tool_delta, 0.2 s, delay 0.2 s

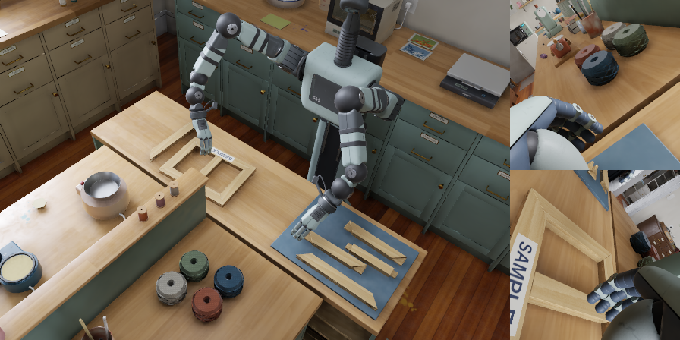R -123 1232 1254, -6 99 -12, 41 -8 -91, 48, tips 13 9 105, 18 70 105, 3 70 105, -11 70 102. L 221 1211 870, -30 95 12, 60 9 79, 48, tips 13 -9 105, 18 -69 105, 3 -70 105, -10 -70 102. Base. Camera 1303, 4 73 68, 100 -6 0

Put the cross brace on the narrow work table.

R560605502502513542501t500500500i500501500m500501500r500500500 L499500500500500500501t500500500i500500500m500500500r500501500 B500500500
